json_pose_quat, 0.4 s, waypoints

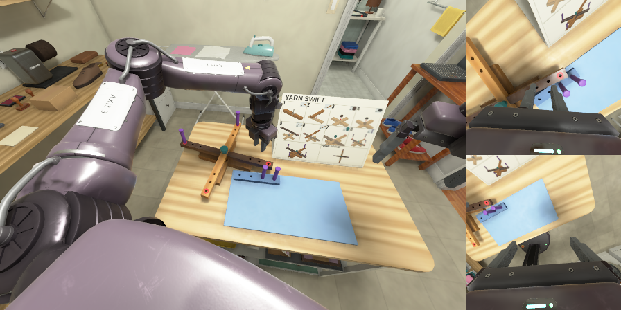R 454 -189 376, 0 0 -100, 0 -100 0, 110. L 564 152 158, 11 -4 -99, -38 -92 0, 30. Base. Head 28 51. Camera 124 36 642, 56 30 -78, 47 -88 0
{"right": {"position": [0.454, -0.189, 0.376], "rotation": [0.000, 1.000, 0.000, -0.001], "gripper": 0.110}, "left": {"position": [0.564, 0.152, 0.158], "rotation": [0.010, 0.979, -0.195, 0.057], "gripper": 0.030}, "base": [0.000, 0.000, 0.000], "head": [0.492, 0.884]}

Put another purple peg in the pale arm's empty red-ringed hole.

{"right": {"position": [0.454, -0.190, 0.375], "rotation": [0.000, 1.000, 0.000, 0.000]}, "left": {"position": [0.518, 0.103, 0.136], "rotation": [-0.002, 0.977, -0.215, 0.001]}, "head": [0.487, 0.883]}
